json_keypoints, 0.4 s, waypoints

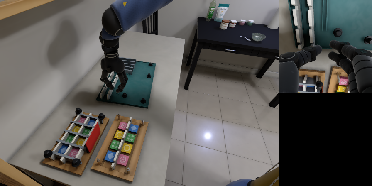R 200 -1079 95, 1 1 -100, -42 91 1, 16, tips 0 -20 177, 15 19 179, -15 18 178. Base. Camera 598 -643 623, -58 -41 -70, -60 80 3
{"arm": {"points": [199.0, -1080.3, 214.9, 207.3, -1095.4, 94.8, 192.1, -1062.8, 95.1], "thumb": [0.0, -20.1, 176.7], "index": [15.2, 18.6, 178.6], "middle": [-15.2, 18.2, 178.2]}, "base": [0.0, 0.0, 0.000]}

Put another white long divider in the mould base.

{"arm": {"points": [135.5, -1153.9, 211.0, 144.0, -1169.5, 90.9, 128.1, -1137.3, 91.0], "thumb": [0.0, -19.8, 176.7], "index": [15.2, 17.8, 178.6], "middle": [-15.2, 17.5, 178.1]}, "base": [0.0, -0.1, 0.000]}
